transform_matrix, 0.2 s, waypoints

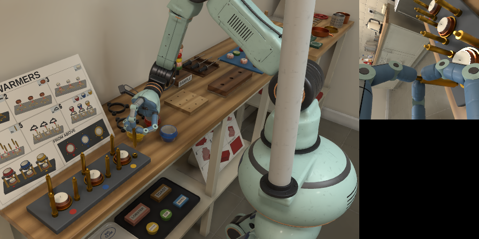R 349 237 122, -28 91 -31, 0 -33 -95, 9, tips 0 -12 131, 12 5 132, -12 6 132. Base. Camera -229 873 737, 45 -70 -55, -81 -58 6
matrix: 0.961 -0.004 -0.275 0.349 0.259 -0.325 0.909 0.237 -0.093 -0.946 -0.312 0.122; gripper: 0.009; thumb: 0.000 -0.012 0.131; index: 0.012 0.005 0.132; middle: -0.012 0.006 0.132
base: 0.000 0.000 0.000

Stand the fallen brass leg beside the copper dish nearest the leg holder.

matrix: 0.976 -0.041 -0.215 0.348 0.199 -0.246 0.949 0.239 -0.091 -0.969 -0.232 0.106; gripper: 0.000; thumb: 0.000 -0.011 0.130; index: 0.006 0.004 0.128; middle: -0.007 0.004 0.129
